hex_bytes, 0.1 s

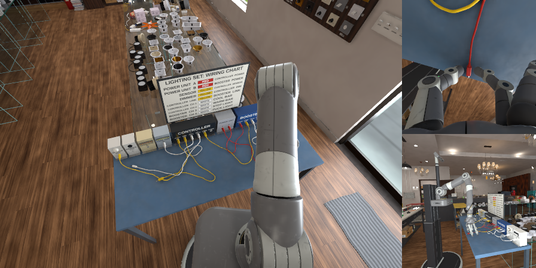R 369 940 417, -1 100 -5, 83 4 55, 22, tips 0 -24 176, 30 125 157, 0 21 177, -30 125 157. Base. Head 5 54. Camera 970, 0 81 59, 100 0 0

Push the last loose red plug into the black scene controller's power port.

8047FB821800800800DA2800800800800800800800800800800800800800800800800800
